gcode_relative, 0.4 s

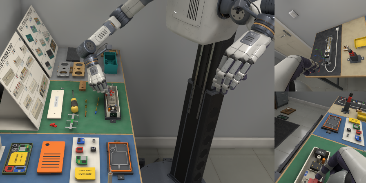R 345 -204 72, -38 24 -89, 51 86 1, 1, tips 16 35 125, 16 57 126, 7 45 65, -10 42 58, -22 41 52. L 428 455 466, 0 0 -100, -100 0 0, 96, tips 15 12 123, 21 -106 124, 4 -106 125, -13 -107 122, -28 -104 102. Base. Camera 1131 881 846, -58 -65 -49, -78 62 10

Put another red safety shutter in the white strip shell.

T1 G91 G1 X-27.2 Y-17.9 Z-18.2 A0.3 B-0.1 C-2.8 S0.3
